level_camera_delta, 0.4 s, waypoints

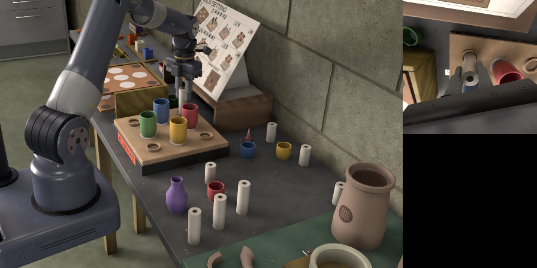R -38 642 1393, -1 100 0, 77 0 -64, 28. Base. Camera 760, 1 49 87, 100 -3 0

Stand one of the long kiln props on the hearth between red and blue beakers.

R500506501500500500496 B500500500
